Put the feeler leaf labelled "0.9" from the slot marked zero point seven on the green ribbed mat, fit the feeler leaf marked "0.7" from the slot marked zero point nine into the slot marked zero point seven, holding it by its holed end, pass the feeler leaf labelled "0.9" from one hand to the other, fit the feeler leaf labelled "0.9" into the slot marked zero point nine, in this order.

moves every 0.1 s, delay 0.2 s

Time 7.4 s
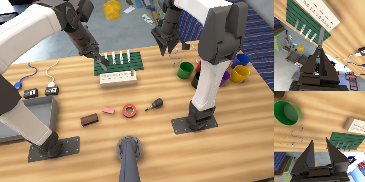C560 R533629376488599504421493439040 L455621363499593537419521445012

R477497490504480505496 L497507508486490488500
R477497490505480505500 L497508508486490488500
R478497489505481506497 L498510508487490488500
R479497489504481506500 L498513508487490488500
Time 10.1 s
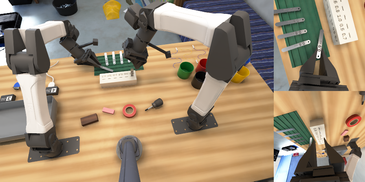C560 R497630360457590498518506402028 L451650375553583484470500404012

L501484500499499493500
L501496501499500493500
L501508501498500493500
L501518501498500493500
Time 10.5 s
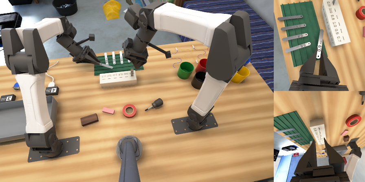C560 R497630360457590498518506402028 L452644375560578483471500404012

L500522500498500493500
L500520500498500494500
L500515499498500496500
L500509499
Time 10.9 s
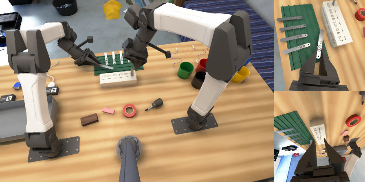C560 R497630360457590498518506402028 L452649375566573481471501404012

hold
hold
hold
hold
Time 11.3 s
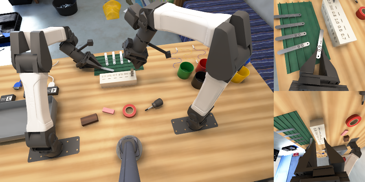C560 R497630360457590498518506402028 L452652375568570480471501404012

L499504501500500502500
L499505501501500504500
L497507501501500507500
L498506501502500509500
L500504501502500507500
L501505501502500505500
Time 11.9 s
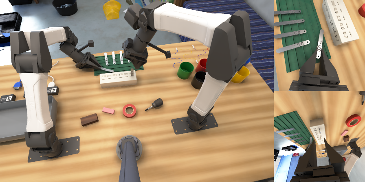C560 R497630360457590498518506402028 L452654375565574480471499404012

L500508501
L500510501
L500510501
hold
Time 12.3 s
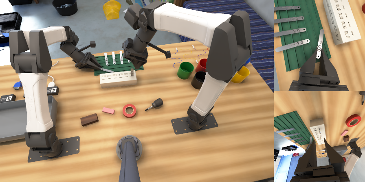C560 R497630360457590498518506402028 L452655375561577481472499404012

L501509501
L501509501501501503510
L500509501501501503509
hold
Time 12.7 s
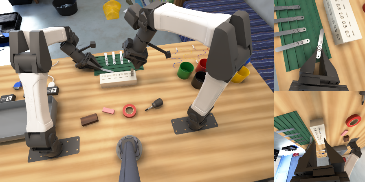C560 R497630360457590498518506402028 L452656375561577481472499404012

L501507501
hold
hold
L501504501
L501500501
